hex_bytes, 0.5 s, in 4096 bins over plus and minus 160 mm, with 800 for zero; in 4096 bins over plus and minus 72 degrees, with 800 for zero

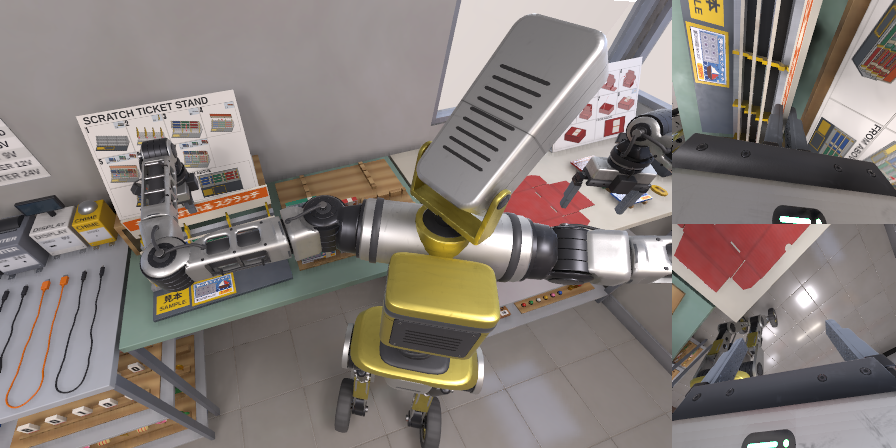R 592 575 550, 0 100 0, 98 0 -20, 110. L -427 645 644, -4 99 14, -33 -15 93, 6. Base. Camera 852, -2 75 66, 100 3 0

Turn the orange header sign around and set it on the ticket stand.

8008008008008008000007FE7F8834800800800FF3800800800
